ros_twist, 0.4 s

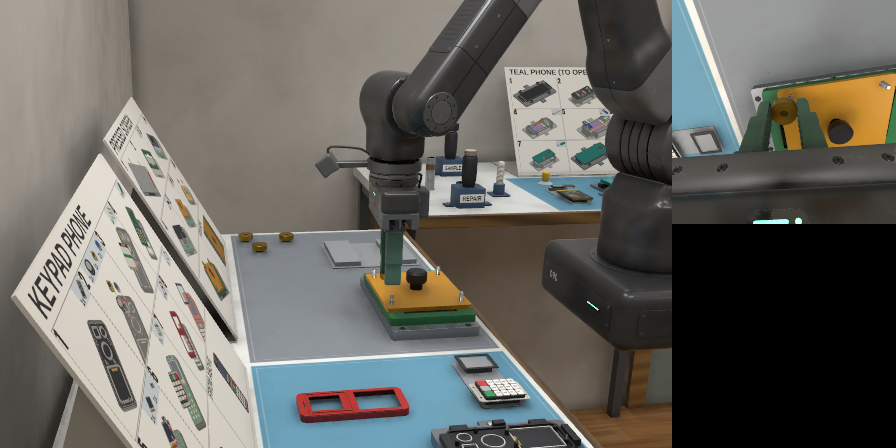R 471 62 81, 0 0 -100, -7 -100 0, 25. Base. Camera 717 1020 424, -17 -95 -27, -99 17 2

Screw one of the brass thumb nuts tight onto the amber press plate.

twist: {linear: {x: -0.012, y: -0.016, z: -0.040}, angular: {x: 0.00, y: 0.00, z: 0.24}}
gripper: {position: 0.015}
cmd_vel: {linear: {x: 0.000, y: 0.000}, angular: {z: 0.000}}
